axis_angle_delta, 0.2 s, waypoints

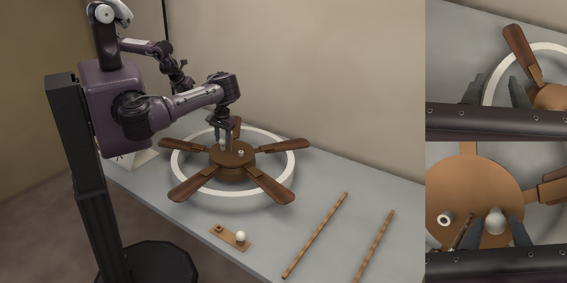R 476 74 153, 0 0 -100, -53 85 0, 43. L 436 319 285, 53 13 -84, 48 -86 17, 41. Base. Camera -54 -1084 944, 33 78 -53, 91 -41 -4

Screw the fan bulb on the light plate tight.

right position: 0.0 0.0 0.0; rotation: 0.00 0.00 1.00 26.3
left position: 0.0 0.0 0.0
base: 0.0 0.0 0.0
